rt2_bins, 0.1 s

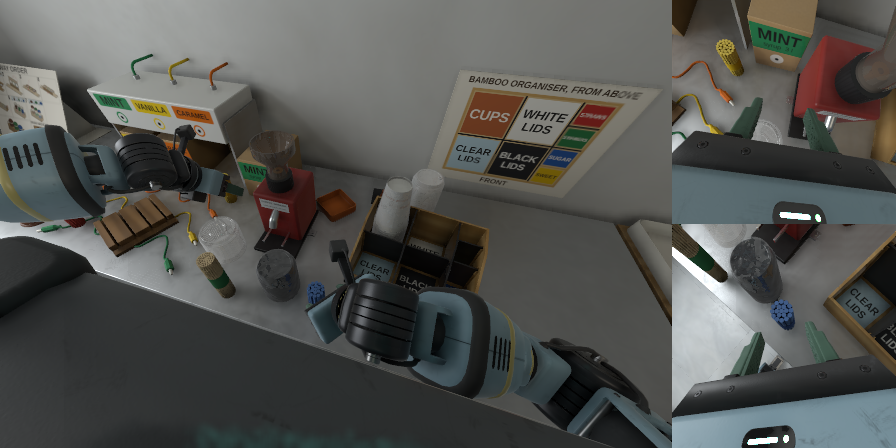R 311 98 148, 35 45 -82, 79 -61 1, 58. L 490 417 192, 63 0 -78, -1 -100 0, 58. Base. Head 17 49. Camera 122 23 592, 63 19 -75, 29 -96 0

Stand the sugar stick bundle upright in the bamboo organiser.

0 128 128 128 128 128 128 121 137 144 121 128 127 132 120 128 128 128 128 128
